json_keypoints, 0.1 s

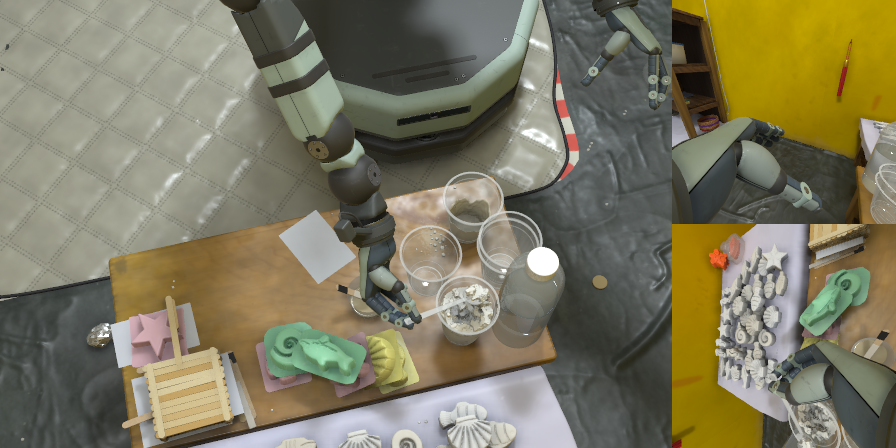R 725 -169 466, 84 53 -11, 18 -47 -87, 0, tips 13 34 104, 20 44 105, 4 43 105, -9 36 47. L 474 201 518, 64 -46 -62, -64 -76 -10, 81, tips 13 10 103, 18 -89 104, 3 -89 105, -11 -90 102. Camera 1129 -320 1617, -44 6 -90, 21 98 -3
{"right": {"points": [624.2, -232.1, 479.1, 723.3, -163.9, 474.3, 726.9, -173.3, 457.0], "thumb": [12.9, 33.9, 104.1], "index": [19.9, 44.4, 104.8], "middle": [4.0, 43.1, 105.1], "ring": [-8.6, 35.9, 46.9]}, "left": {"points": [397.8, 255.5, 592.7, 442.1, 162.4, 513.3, 506.6, 239.0, 523.1], "thumb": [12.6, 10.3, 103.3], "index": [17.8, -89.0, 104.3], "middle": [3.3, -89.5, 105.3], "ring": [-10.6, -90.1, 102.1]}}

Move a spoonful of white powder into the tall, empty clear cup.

{"right": {"points": [626.6, -243.4, 464.0, 726.2, -175.8, 464.1, 728.7, -182.3, 445.3], "thumb": [14.7, 47.6, 98.1], "index": [18.9, 40.0, 102.7], "middle": [4.5, 36.1, 101.3], "ring": [-8.6, 36.0, 46.9]}, "left": {"points": [397.8, 255.5, 592.6, 442.2, 162.5, 513.2, 506.6, 239.1, 523.1]}}
